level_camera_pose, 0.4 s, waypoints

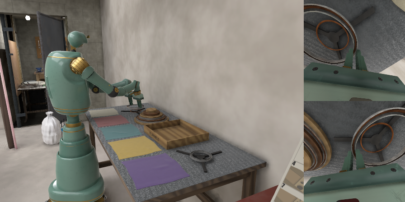R -115 473 1892, 16 98 10, -62 2 78, 10. L -208 472 2013, 15 98 13, -63 0 78, 10. Base. Camera 540, 0 22 98, 100 1 0
R471618723516598510438502578010 L448618753515598513437500578010 B500500500

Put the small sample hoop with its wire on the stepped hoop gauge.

R472600723516598511438501579000 L448600753515598512437499578000
